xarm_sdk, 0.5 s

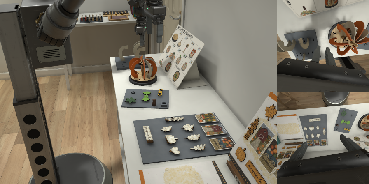R 453 -358 442, 0 0 -100, 0 100 0, 110. L 594 253 193, 0 -1 -100, -50 -86 1, 17. Base. Camera 81 -1386 783, 25 84 -48, 96 -29 -2
right.set_servo_cartesian([453.4, -357.6, 442.1, 180.0, 0.0, 180.0])
right.set_gripper_position(850)
left.set_servo_cartesian([594.2, 253.2, 192.6, 179.6, 0.0, -30.3])
left.set_gripper_position(135)
base.move(0.0, 0.0, 0.0)

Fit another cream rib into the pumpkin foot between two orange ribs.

right.set_servo_cartesian([453.3, -357.5, 442.4, 180.0, 0.0, 180.0])
left.set_servo_cartesian([603.9, 346.9, 162.9, 180.0, 0.0, -8.8])
left.set_gripper_position(158)
